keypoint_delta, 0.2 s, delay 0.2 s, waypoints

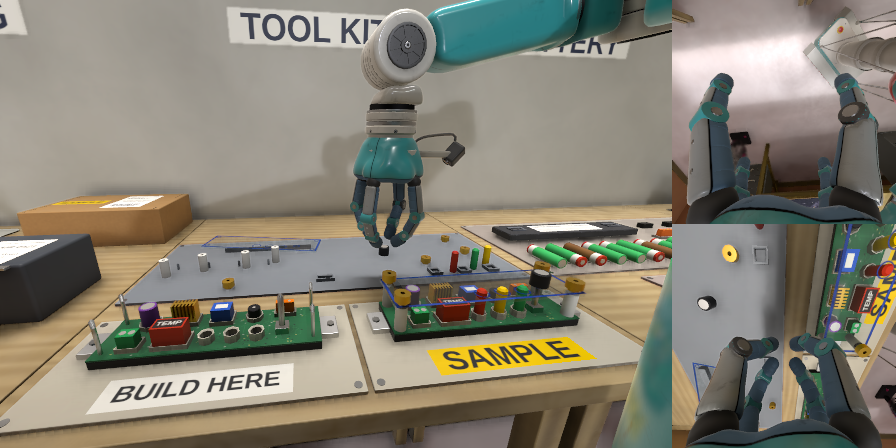R 64 125 358, -1 100 1, -59 0 -81, 21, tips 0 -17 123, 17 0 123, 0 18 123, -18 0 123. L -446 -90 -215, 0 100 0, 70 0 72, 126, tips 0 73 123, 73 0 123, 0 -73 123, -73 0 123. Base. Head -46 17. Camera 1058, 0 29 96, 100 0 0

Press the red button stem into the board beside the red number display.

R591500530498500505498500495t500500500i500500500m500500500r500500500 L500500500499500500499500500 B500500500 E502500
